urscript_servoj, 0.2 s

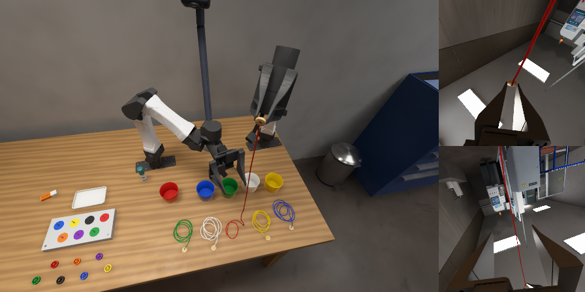R joints 55 -3 127 -36 135 -1, 413 -12 247, 98 17 3, -17 99 1, 75. L joints 37 13 49 2 90 2, 467 -6 594, 72 -54 43, 61 79 -2, 19. Camera 723 -166 841, -63 19 -75, 26 97 3
servoj([0.9518, -0.0547, 2.2082, -0.6208, 2.3493, -0.0190]) # right
rq_move(0) # right
servoj([0.6434, 0.2320, 0.8551, 0.0388, 1.5712, 0.0273]) # left
rq_move(192) # left

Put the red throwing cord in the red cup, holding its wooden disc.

rq_move(226) # left
